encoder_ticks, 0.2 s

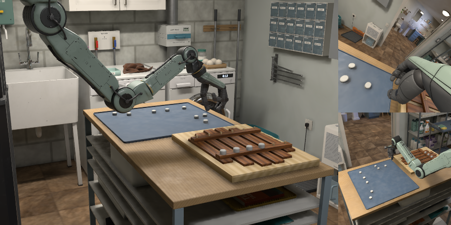R joints -16 35 85 -13 -86 19, 760 166 96, 0 0 -100, 99 -10 0, 25, tips 20 34 149, 31 78 150, 8 78 150, -13 48 80. Torso joints 661. Base. Camera 27 -1492 568, 30 92 -27, 95 -31 0
1866,2447,3020,1898,1074,2261,25,20,34,149,31,78,150,8,78,150,-13,48,80,661,0,0,2048

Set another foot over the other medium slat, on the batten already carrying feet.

1818,2453,2983,1872,1095,2309,25,20,34,149,31,78,150,8,78,150,-13,48,79,661,0,0,2048
